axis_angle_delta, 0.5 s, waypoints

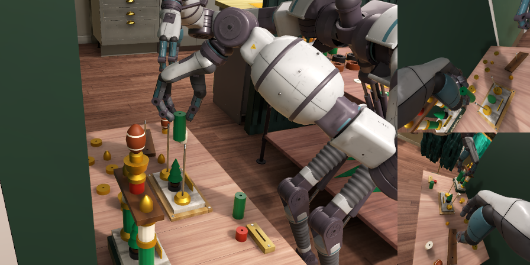R 654 -183 295, 0 0 -100, 58 82 0, 47, tips 21 24 153, 34 91 155, 9 92 155. L 753 140 288, 0 -1 -100, -86 51 0, 23, tips 22 -35 153, 34 -76 155, 9 -79 154. Base. Camera 1096 944 698, -39 -79 -47, -91 41 6

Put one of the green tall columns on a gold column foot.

right position: 0.0 0.0 0.0; gripper: 4.8; thumb: 0.0 0.0 0.0; index: 0.0 -0.1 0.0; middle: 0.0 -0.1 0.0
left position: -1.6 0.8 -12.2; rotation: -0.97 -0.22 0.05 1.7; gripper: 0.8; thumb: 0.2 -1.1 -0.3; index: -0.1 0.7 -0.2; middle: 0.0 0.4 -0.1
base: 0.0 0.0 0.0
